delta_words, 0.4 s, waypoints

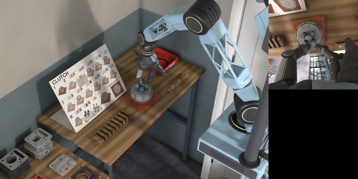R 76 1354 1675, 0 100 0, 74 0 67, 12, tips 0 -20 176, 30 107 170, 0 16 177, -30 108 170. Base. Camera 1486, 1 65 76, 100 -1 0

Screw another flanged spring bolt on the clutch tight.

R left 8 up 4 near 1 ccw 46 open 2t500500500i500517487m500501501r500516488 B500500500
